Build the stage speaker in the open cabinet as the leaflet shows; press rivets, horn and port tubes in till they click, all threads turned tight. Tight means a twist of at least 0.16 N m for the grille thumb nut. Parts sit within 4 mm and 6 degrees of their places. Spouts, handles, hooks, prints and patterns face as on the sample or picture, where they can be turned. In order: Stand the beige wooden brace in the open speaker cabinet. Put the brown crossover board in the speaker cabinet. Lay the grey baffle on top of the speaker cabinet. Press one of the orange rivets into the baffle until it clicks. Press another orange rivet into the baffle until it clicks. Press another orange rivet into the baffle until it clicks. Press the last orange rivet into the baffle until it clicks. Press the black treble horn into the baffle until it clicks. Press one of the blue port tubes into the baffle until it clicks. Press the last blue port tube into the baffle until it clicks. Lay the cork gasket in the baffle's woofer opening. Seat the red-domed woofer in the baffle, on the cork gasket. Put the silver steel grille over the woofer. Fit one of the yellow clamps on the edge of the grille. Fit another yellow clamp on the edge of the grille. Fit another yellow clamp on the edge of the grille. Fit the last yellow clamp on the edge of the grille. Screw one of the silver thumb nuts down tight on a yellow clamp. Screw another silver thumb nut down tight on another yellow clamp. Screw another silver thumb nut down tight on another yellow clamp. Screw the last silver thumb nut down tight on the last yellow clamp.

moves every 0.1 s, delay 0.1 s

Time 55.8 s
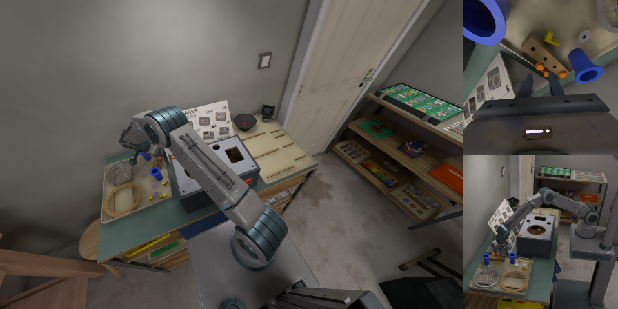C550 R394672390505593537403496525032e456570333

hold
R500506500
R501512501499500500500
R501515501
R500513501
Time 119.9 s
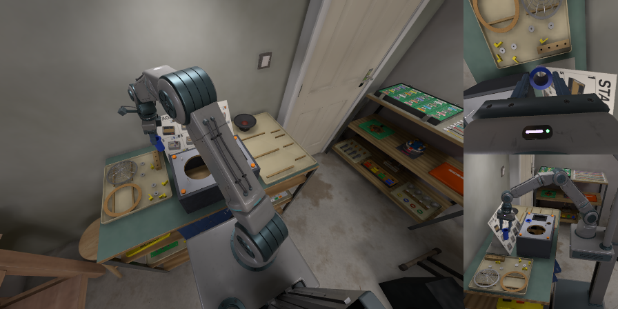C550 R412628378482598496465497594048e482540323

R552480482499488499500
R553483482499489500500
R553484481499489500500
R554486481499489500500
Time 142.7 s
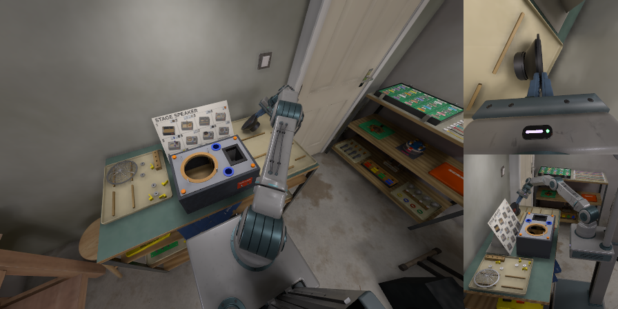C551 R538653461449583523424444534005e546583364

R499484499497500493500
R499483497
R497479491500498501500
R494472484501497501500
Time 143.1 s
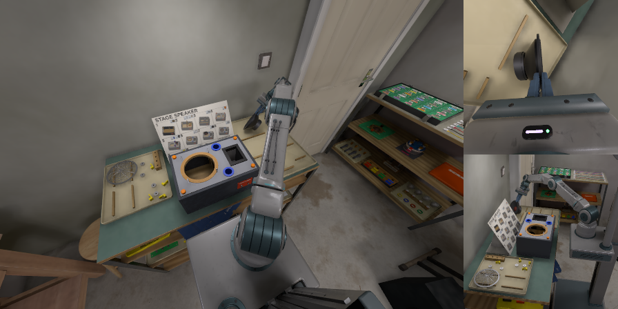C551 R538647459454587520421450535005e542579364

R488464474501496501500
R485459468501495501500
R482457463500494501500
R481458461500493501500
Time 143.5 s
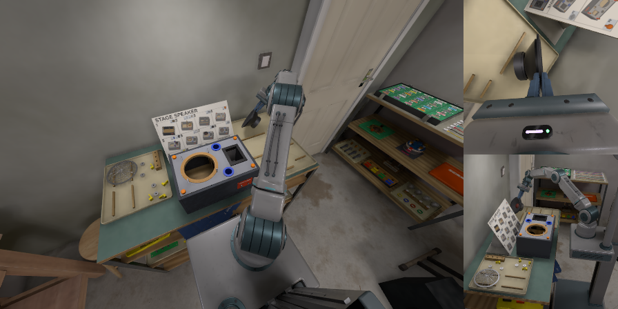C550 R532632448453586517418450529005e540561354

R479459460500493501500
R478460459500493501500
R476463459500492501500
R474466458500492501500
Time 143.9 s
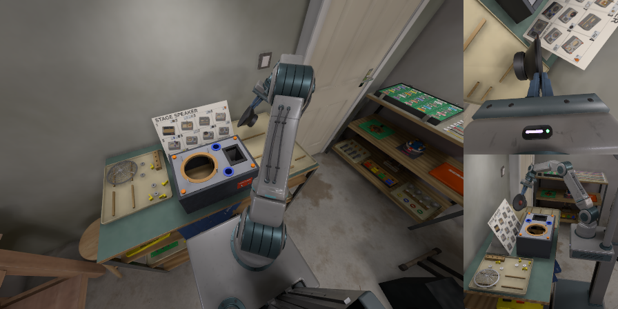C550 R523617431451586512416450521005e535544341

R472469457500492501500
R470471457500492501500
R467475456500491501500
R465479456500491501500
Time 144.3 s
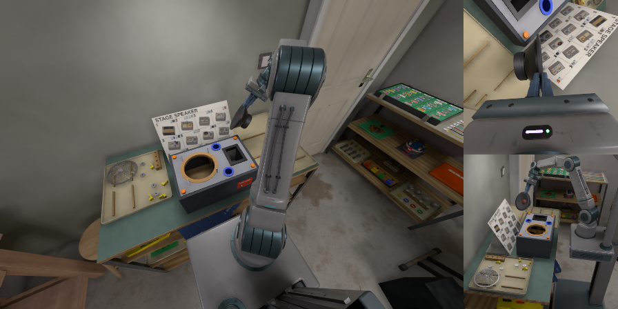C550 R512607414450586507414450511005e530532326

R464483456500491500500
R463486456500491500500
R462490457500490501500
R461494457500490501500
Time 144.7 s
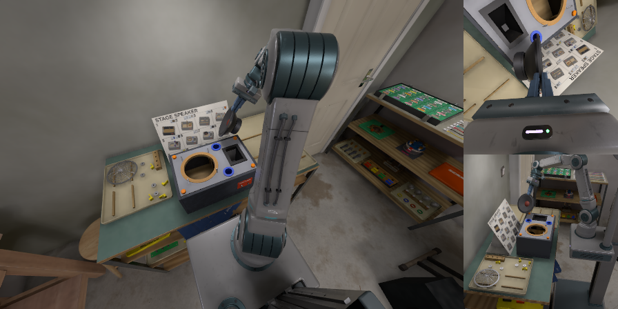C550 R497602396450587500413450499005e524525311

R461497458500489501500
R459499457500489501500
R460500457499488501500
R461499457499488500500
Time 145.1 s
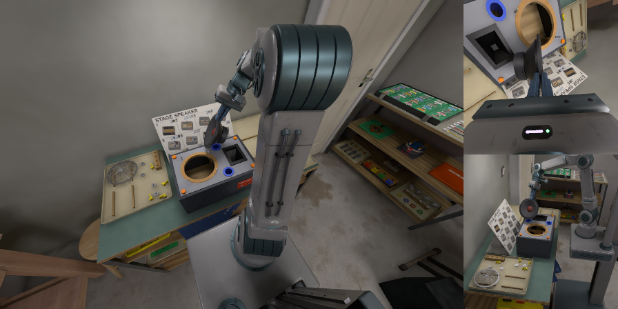C550 R480602378450586493415450486005e521522300

R462498456499487500500
R463497457500487501500
R468498460500487501500
R474501466500489501500
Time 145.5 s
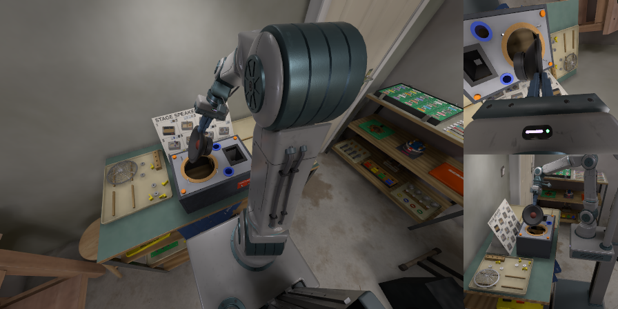C550 R466602360453587483418450471005e518520292

R483506476500492501500
R490510485500495501500
R497510494
R500507498
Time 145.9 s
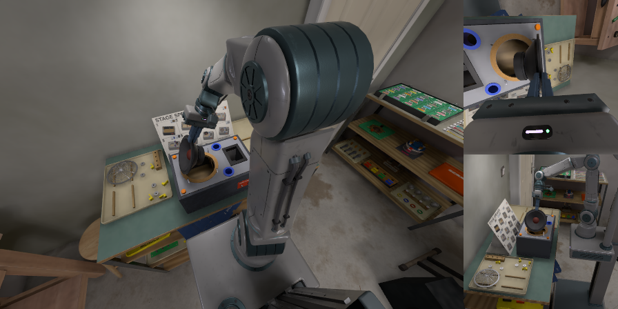C550 R460606353454587480421450464005e517520290

R501502500
hold
R500498500
hold
R501498500499500501500
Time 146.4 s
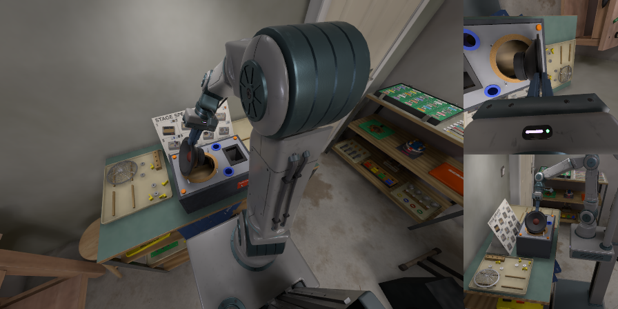C550 R460608353454587480421450464005e517520290

R501498500
hold
hold
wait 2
R501503499
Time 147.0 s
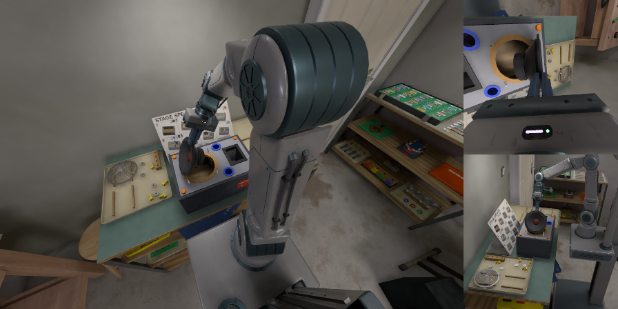C550 R460608353454586479421449465005e517520291

R501507499500499501500
R500509499
R500507501
R503506501499500503500
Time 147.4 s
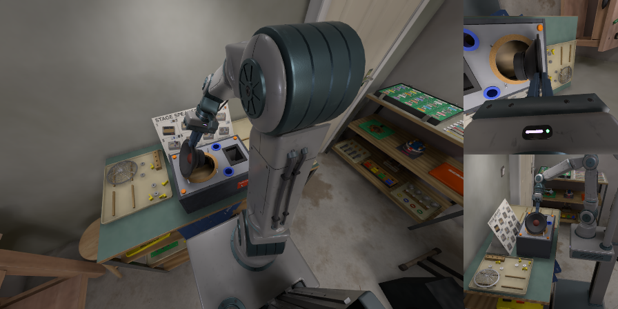C550 R460611353454586479422449464005e517520293

R507506502497500507500
R513509504495500512500
R517512507493500515500
R519515508492500517500
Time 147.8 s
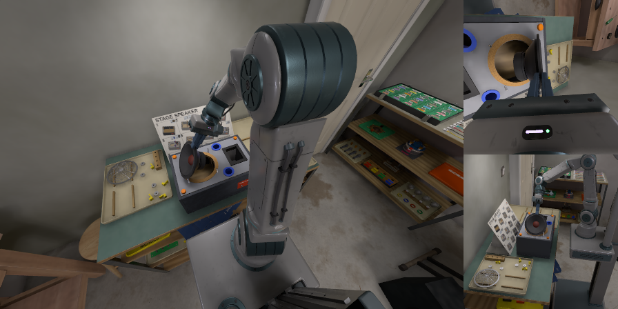C550 R463615354443578475429438467005e519522300

R519517508493500517500
R519520507493500515500
R518523507494500513500
R517526507496500508500
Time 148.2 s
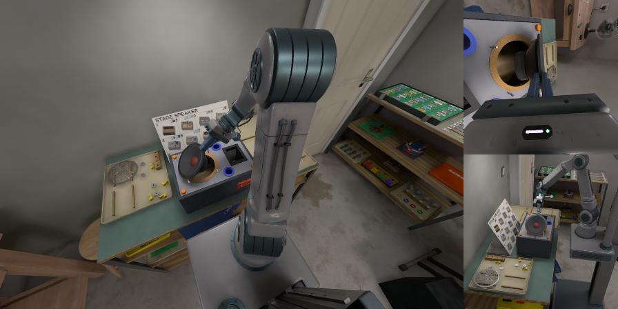C550 R470622357426559467447419475005e524527317

R516527507498500503500
R514527506500499499504
R512527504
R508524502502499498500
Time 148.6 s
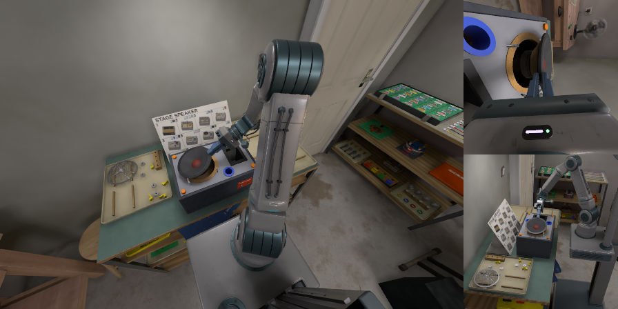C550 R476633360423553465452415478006e527533328

R504521501
R503517501501500498504
R501514500502500496510
R499508499503500493507
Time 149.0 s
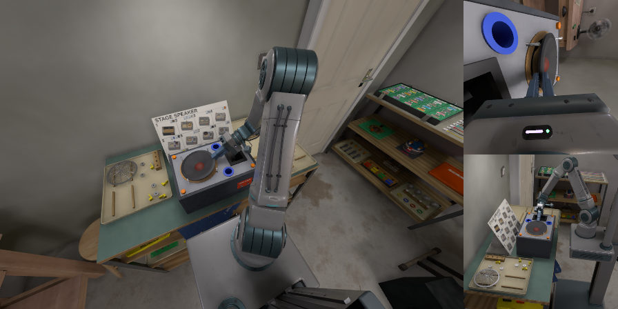C550 R478641361422552465452415478017e528537333

R499502499505500490500
R499500499506499487500
R500500499507499485500
R500501500507500484500
